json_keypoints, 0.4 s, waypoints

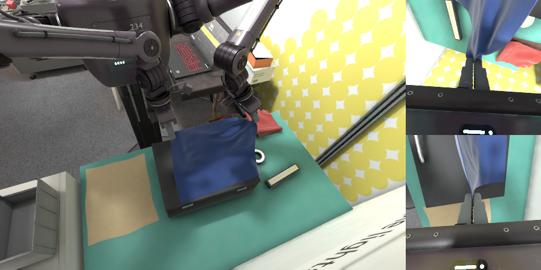R 369 36 306, 31 8 -95, 95 -8 30, 2. L 410 356 281, 30 45 -84, -95 8 -30, 2. Base. Camera 743 -65 848, -50 30 -82, 44 90 6
{"right": {"points": [331.8, 26.6, 419.4, 358.5, 37.0, 302.3, 379.3, 35.2, 309.0]}, "left": {"points": [373.5, 302.3, 382.4, 399.2, 356.6, 277.9, 420.3, 354.8, 284.6]}, "base": [0.0, 0.0, 0.000]}

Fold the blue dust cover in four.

{"right": {"points": [299.3, 30.0, 385.3, 326.6, 40.3, 268.4, 345.9, 38.7, 274.6]}, "left": {"points": [349.2, 305.1, 350.5, 367.8, 359.8, 244.9, 387.2, 358.2, 249.3]}, "base": [-0.2, 0.2, 0.000]}
